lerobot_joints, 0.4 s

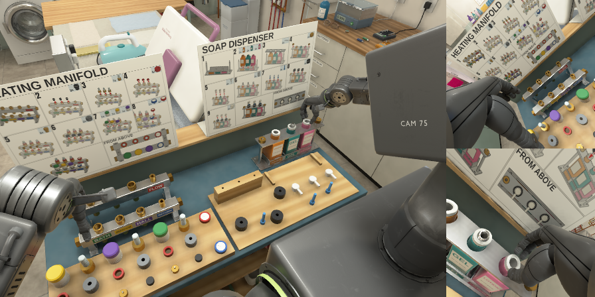R joints 97 61 -119 79 80 -32 27, 613 -409 154, 2 -1 -100, 100 1 2, 24, tips 13 21 104, 20 58 105, 5 57 106, -8 35 52, -18 34 46. L joints 137 96 -116 134 78 -79 39, 401 347 332, 0 0 -100, -100 0 0, 81, tips 13 10 103, 18 -89 104, 3 -90 105, -11 -90 102, -24 -88 86. Torso joints 830. Base. Camera 17 250 794, 64 -33 -69, -45 -89 1
{"right_j1.pos": 96.7, "right_j2.pos": 61.1, "right_j3.pos": -119.0, "right_j4.pos": 79.2, "right_j5.pos": 79.7, "right_j6.pos": -32.2, "right_j7.pos": 27.5, "right_grip.pos": 29, "right_thumb_x.pos": 12.6, "right_thumb_y.pos": 21.3, "right_thumb_z.pos": 104.4, "right_index_x.pos": 19.6, "right_index_y.pos": 57.6, "right_index_z.pos": 105.4, "right_middle_x.pos": 4.7, "right_middle_y.pos": 57.3, "right_middle_z.pos": 105.5, "right_ring_x.pos": -8.1, "right_ring_y.pos": 35.0, "right_ring_z.pos": 52.4, "right_little_x.pos": -17.9, "right_little_y.pos": 34.2, "right_little_z.pos": 46.5, "left_j1.pos": 137.0, "left_j2.pos": 96.3, "left_j3.pos": -116.4, "left_j4.pos": 134.3, "left_j5.pos": 77.5, "left_j6.pos": -79.1, "left_j7.pos": 39.4, "left_grip.pos": 100, "left_thumb_x.pos": 12.6, "left_thumb_y.pos": 10.4, "left_thumb_z.pos": 103.3, "left_index_x.pos": 17.7, "left_index_y.pos": -89.0, "left_index_z.pos": 104.3, "left_middle_x.pos": 3.3, "left_middle_y.pos": -89.5, "left_middle_z.pos": 105.2, "left_ring_x.pos": -10.5, "left_ring_y.pos": -90.1, "left_ring_z.pos": 102.1, "left_little_x.pos": -23.6, "left_little_y.pos": -87.9, "left_little_z.pos": 85.7, "t1.pos": 829.9, "forward.pos": 0.0, "left.pos": 0.0, "turn_left.pos": 0.0}

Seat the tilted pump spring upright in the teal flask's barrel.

{"right_j1.pos": 103.6, "right_j2.pos": 73.0, "right_j3.pos": -117.8, "right_j4.pos": 95.6, "right_j5.pos": 72.4, "right_j6.pos": -40.4, "right_j7.pos": 32.0, "right_grip.pos": 29, "right_thumb_x.pos": 12.7, "right_thumb_y.pos": 21.0, "right_thumb_z.pos": 104.4, "right_index_x.pos": 19.6, "right_index_y.pos": 57.7, "right_index_z.pos": 105.4, "right_middle_x.pos": 4.7, "right_middle_y.pos": 57.9, "right_middle_z.pos": 105.5, "right_ring_x.pos": -8.1, "right_ring_y.pos": 35.0, "right_ring_z.pos": 54.7, "right_little_x.pos": -18.1, "right_little_y.pos": 34.2, "right_little_z.pos": 48.1, "left_j1.pos": 137.1, "left_j2.pos": 96.5, "left_j3.pos": -116.3, "left_j4.pos": 134.5, "left_j5.pos": 77.6, "left_j6.pos": -79.2, "left_j7.pos": 39.4, "left_grip.pos": 100, "left_thumb_x.pos": 12.6, "left_thumb_y.pos": 10.4, "left_thumb_z.pos": 103.3, "left_index_x.pos": 17.7, "left_index_y.pos": -89.0, "left_index_z.pos": 104.3, "left_middle_x.pos": 3.3, "left_middle_y.pos": -89.5, "left_middle_z.pos": 105.3, "left_ring_x.pos": -10.5, "left_ring_y.pos": -90.1, "left_ring_z.pos": 102.1, "left_little_x.pos": -23.6, "left_little_y.pos": -87.9, "left_little_z.pos": 85.7, "t1.pos": 829.9, "forward.pos": 0.0, "left.pos": 0.1, "turn_left.pos": 0.0}
